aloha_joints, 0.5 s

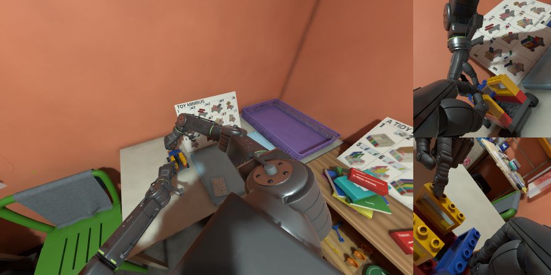R joints 50 43 -50 50 100 -64 -87, 595 -337 831, 14 -2 -99, 32 95 2, 0, tips 11 34 104, 20 37 104, 5 41 105, -8 34 52, -18 33 47. L joints 43 -5 -84 69 -12 -31 63, 482 -245 822, 33 -35 -88, -61 64 -48, 0, tips 28 -66 79, 24 -92 102, 4 -34 54, -8 -32 49, -18 -31 46. Torso joints 752. Base. Head -50 44. Camera 104 -63 1427, 47 -55 -69, -76 -65 0
[0.749, -0.082, -1.460, 1.204, -0.210, -0.550, 1.093, 0.00, 0.028, -0.066, 0.079, 0.024, -0.092, 0.102, 0.004, -0.034, 0.054, -0.008, -0.032, 0.049, -0.018, -0.031, 0.046, 0.873, 0.744, -0.871, 0.873, 1.740, -1.114, -1.514, 0.00, 0.011, 0.034, 0.104, 0.020, 0.037, 0.104, 0.005, 0.041, 0.105, -0.008, 0.034, 0.052, -0.018, 0.033, 0.047, 0.752, 0.000, 0.000, 0.000, -0.868, 0.761]

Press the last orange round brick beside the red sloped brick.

[0.752, -0.082, -1.464, 1.204, -0.199, -0.557, 1.089, 0.00, 0.028, -0.066, 0.080, 0.023, -0.083, 0.105, 0.004, -0.034, 0.053, -0.008, -0.031, 0.049, -0.018, -0.031, 0.046, 0.876, 0.764, -0.871, 0.913, 1.730, -1.122, -1.480, 0.01, 0.011, 0.039, 0.102, 0.020, 0.039, 0.104, 0.005, 0.040, 0.104, -0.009, 0.034, 0.051, -0.018, 0.033, 0.047, 0.751, 0.000, 0.000, -0.001, -0.867, 0.761]
